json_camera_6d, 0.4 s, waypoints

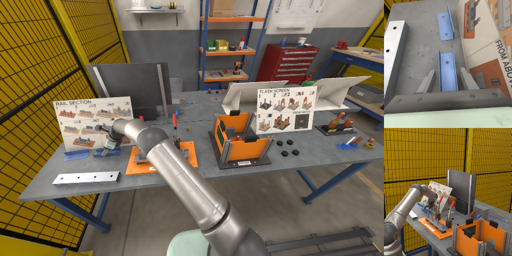R -504 128 790, -64 62 45, -12 -66 74, 56. Base. Camera 659, 0 -75 -67
{"arm": {"position": [-0.504, 0.128, 0.790], "rotation": [-0.759, -0.416, -0.501, -0.123, -0.663, 0.738], "gripper": 0.056}, "base": [0.000, 0.000, 0.000]}

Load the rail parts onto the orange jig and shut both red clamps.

{"arm": {"position": [-0.505, 0.130, 0.791], "rotation": [-0.759, -0.416, -0.501, -0.123, -0.664, 0.738], "gripper": 0.032}, "base": [0.000, 0.000, 0.000]}
